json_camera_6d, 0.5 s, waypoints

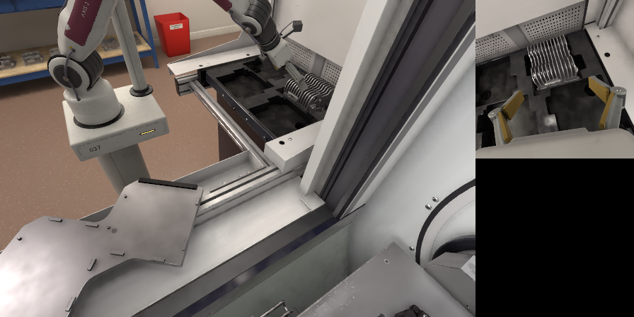R 189 -286 851, 52 32 79, 45 69 -57, 144. Camera 556, 3 -68 -73
{"arm": {"position": [0.189, -0.286, 0.851], "rotation": [0.729, -0.652, -0.208, 0.450, 0.686, -0.572], "gripper": 0.144}}

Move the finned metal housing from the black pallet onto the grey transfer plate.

{"arm": {"position": [0.258, -0.301, 0.898], "rotation": [0.661, -0.720, -0.212, 0.513, 0.639, -0.573], "gripper": 0.144}}
